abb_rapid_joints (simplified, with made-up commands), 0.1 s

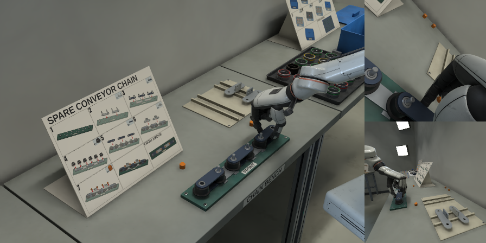R joints -41 -16 137 -53 37 43, 434 226 55, 7 -15 -99, 95 30 2, 16, tips 21 39 176, 21 90 178, 10 64 90, -14 61 80, -31 60 73. Torso joints 414. Base. Camera -556 1233 968, 70 -47 -54, -54 -84 3
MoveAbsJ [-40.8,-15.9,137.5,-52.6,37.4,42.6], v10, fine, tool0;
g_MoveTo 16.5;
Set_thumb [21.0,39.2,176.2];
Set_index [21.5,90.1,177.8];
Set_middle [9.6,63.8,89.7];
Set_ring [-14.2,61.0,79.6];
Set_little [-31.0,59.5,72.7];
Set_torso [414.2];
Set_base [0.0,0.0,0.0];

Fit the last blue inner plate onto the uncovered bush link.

MoveAbsJ [-40.8,-16.0,137.7,-52.7,37.3,42.8], v10, fine, tool0;
g_MoveTo 14.1;
Set_thumb [21.1,38.2,176.2];
Set_index [21.5,91.3,177.9];
Set_middle [9.5,63.9,90.0];
Set_ring [-14.4,60.8,79.8];
Set_little [-30.8,59.2,73.5];
